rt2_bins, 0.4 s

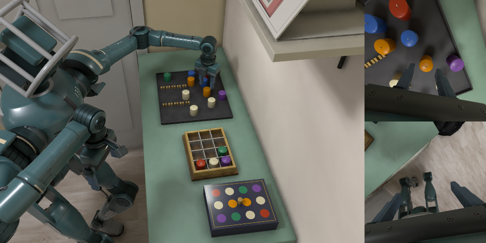R 319 -150 1093, 0 0 -100, 0 -100 0, 110. L 444 550 893, 0 0 -100, 95 -31 0, 46. Base. Camera 712 -618 1865, -22 66 -71, 95 30 -1

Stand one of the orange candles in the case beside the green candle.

0 128 128 128 128 128 128 0 129 128 122 128 128 128 149 128 128 128
